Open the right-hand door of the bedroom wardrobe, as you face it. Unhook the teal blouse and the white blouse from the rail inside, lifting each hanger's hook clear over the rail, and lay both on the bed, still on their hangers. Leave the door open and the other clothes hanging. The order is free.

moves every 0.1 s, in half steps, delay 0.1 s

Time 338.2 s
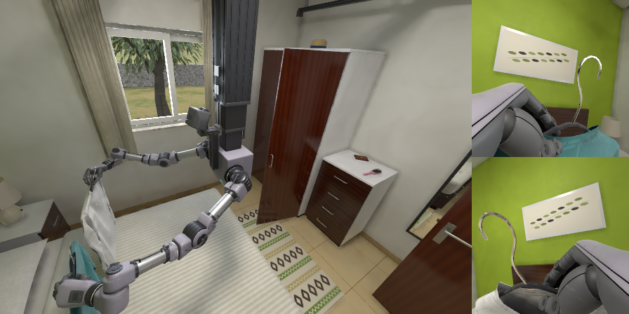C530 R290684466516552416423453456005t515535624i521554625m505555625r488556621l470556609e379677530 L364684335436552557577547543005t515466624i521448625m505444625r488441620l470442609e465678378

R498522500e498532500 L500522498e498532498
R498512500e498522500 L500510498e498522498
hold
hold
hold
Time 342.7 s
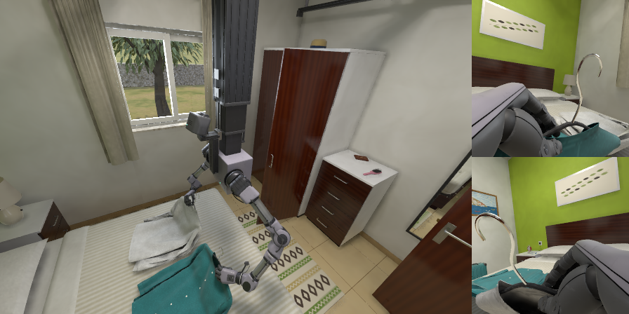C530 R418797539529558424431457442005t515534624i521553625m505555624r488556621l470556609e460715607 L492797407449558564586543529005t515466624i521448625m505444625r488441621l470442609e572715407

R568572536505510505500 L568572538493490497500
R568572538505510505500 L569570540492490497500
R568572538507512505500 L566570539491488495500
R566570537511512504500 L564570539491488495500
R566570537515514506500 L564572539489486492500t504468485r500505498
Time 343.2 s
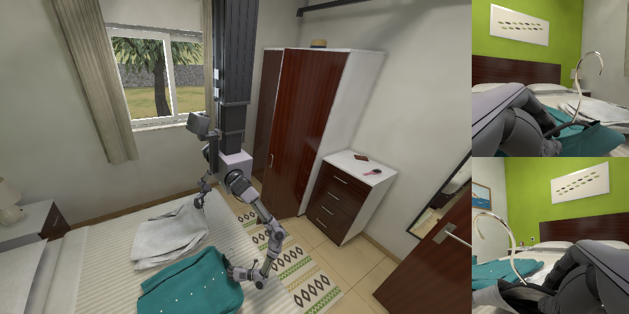C530 R435816549518562424427456447005t515534624i521553625m505555624r488556622l470556609e469723599 L509816417444563554583544535005t514466624i521448625m505444625r488440621l470442609e571723419

R566572537517514508500 L567574541486486490500
R566568535519514505500 L564568537486486486500
R559562532521512505500 L558560536486486484500
R550548527519510503500 L547548529488490486500
R535532519514506502500 L533532521490494489500t505466484i499516492r500506497
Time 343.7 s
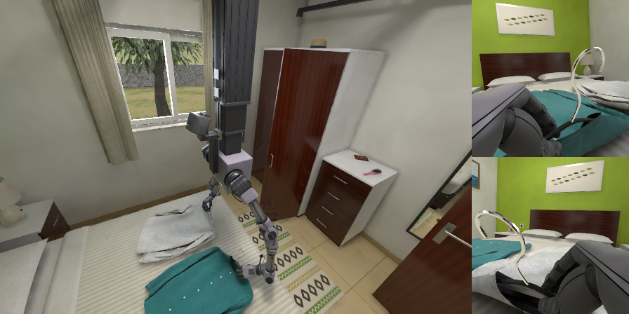C530 R450833557505573432424459450006t514533624i521552624m505555624r488555621l470556609e470732588 L525833426445573539582540540005t514467624i521449624m505444625r488440621l470442609e562731427

R518516512 L515516508
Lt506464481i499517491m500511495r500503499
R503504504504500499500t504533485i499483491r500495498 L506510497
L506510497501498494500
hold
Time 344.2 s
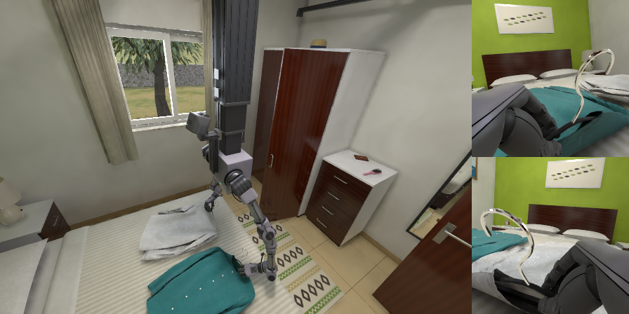C530 R454836559503576435423461450006t514533624i521552624m505555624r489555621l470556609e469734585 L527835428445575536582541540006t514467624i521450624m505442625r488439621l470442609e559733428

hold
R505504503500500500500t503526490i499487494m500492495r500497499 L505510495501500496500t504472489i499513494m500509496r500503499
R507502505t501509498i500496499m500497499r500499500 L510510497t501490497i500504498m500503499r500501500
R509502505t500499500i500501500m500501500r500501500 L512508498t500501500i500499500m500499500r500499500
R513502508504500497500l500501500 L516506500503498493500l500499500
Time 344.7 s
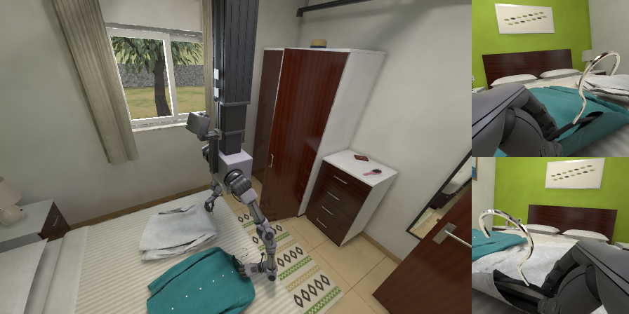C530 R454836560503576435423460450007t514531625i521552624m505555624r489555622l470556609e467735584 L528835429445575536582541540008t514469624i521450624m505442625r488438621l470442609e558734427

R515500508i500501500m500501500l500502500 L520504501i500499500l500499500
R516498510t500500499i500501500m500501500r500501499 L520502501t500500499i500499500m500500499r500500499l500499500
R514498510502500498500t500498499i500503500m500503500r500503499l499503500 L518500501501500496500t500501499i500497500m500498499r500498500l499497500
R514498510t501495500i501509501m500508500r499509500l499507500 L516498502503500495500t501503500i501490501m500494500r499494500l499496500
R512494512501500496500t501492500i501513501m500511500r499511500l498509501 L518494501503500495500t502506500i501486501m500490500r499491500l498489500
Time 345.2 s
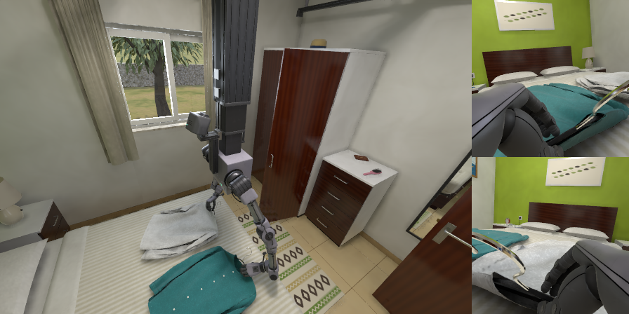C530 R457836562505577436422463449013t514528624i521555624m505558625r488559621l469559609e469734585 L532836430447577536583538541015t513473624i521446624m505438625r488434621l469438609e558734427

R506488513503500495500t501491500i501515501m500512500r499511501l498510501 L516486498503500495500t501509500i501484501m500489500r499487500l498489500
R500476516503498495500t500493500i501512501m500510501r499510500l498511500 L515476492503502493500i501487501m500492500l498488500
R496466517505496493500t500497500i501508500 L512466488503504492500t500503500r500496500l499495500
R486456512505496491500m500503500r500503500l499504500 L503456481505504491500r500501500l500499500
R474448504504494489500 L488448475509506491500r500503500
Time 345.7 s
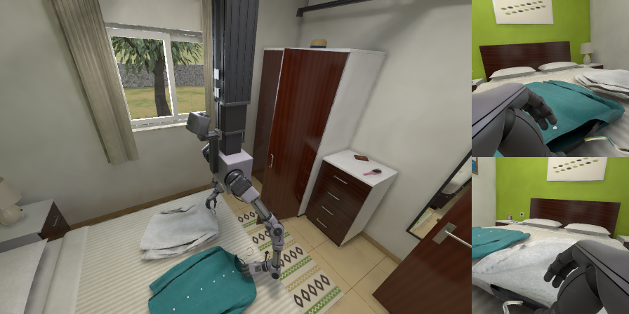C530 R458830566510579439421469447040t515519624i523573625m505573625r487574621l466574609e477726594 L536830428453579539586532540040t515481624i523427625m505426625r486421621l466424609e570726430

R458440486506492483500m500501500 L467440470512508486500i500499500r500503500
R443432468505492477500 L444432466516508484500r500503500
R433428457504492475500 L430428466518508483500
R435432455505492477500 L429432468518508485500
R450446463503492481500 L444446476514508488500
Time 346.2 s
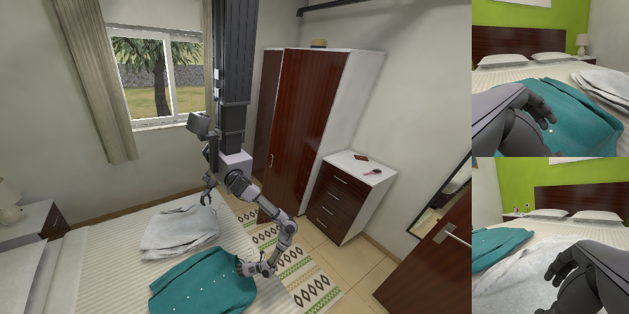C530 R446814561529578444421486440041t515519624i523574625m505574625r487574621l466575609e476708611 L525814421467578553592514537040t515481624i523426625m505426625r487425621l466425609e584707420

R468464474502496488500 L461464483511504492500
R486482490 L483482492
R495494497500500498500 L494494499502500500500
R500500500
hold
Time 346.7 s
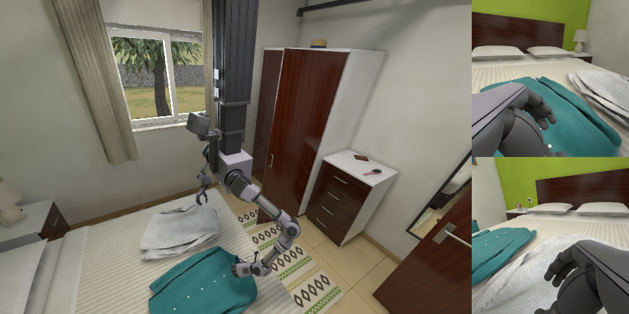C530 R441807557536576447422493438041t515519624i523574625m505574625r487574621l466575609e469701617 L519807418472576558593507535040t515481624i523426625m505426625r487425621l466425609e585701411

hold
hold
hold
R500502502
hold
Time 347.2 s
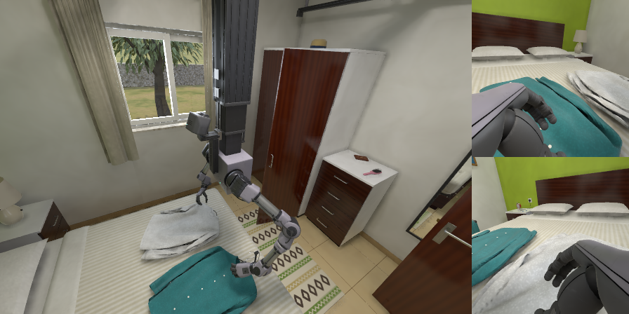C530 R441807557536576446422493438041t515519624i523574625m505574625r487574621l466575609e469701616 L519807418472576558593507535040t515481624i523426625m505426625r487425621l466425609e585701411

hold
hold
hold
hold
hold
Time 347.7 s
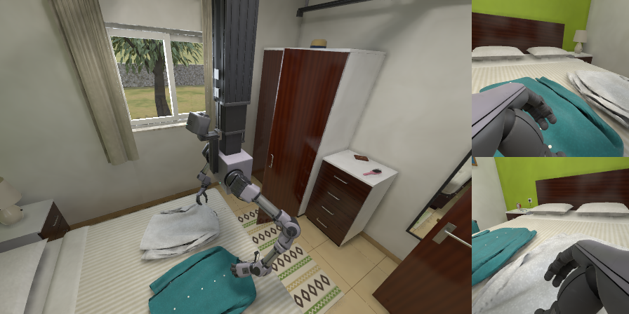C530 R441808557536576446422493438041t515519624i523574625m505574625r487574621l466575609e469701616 L519807418472576558593507535040t515481624i523426625m505426625r487425621l466425609e585701411

hold
hold
hold
hold
hold
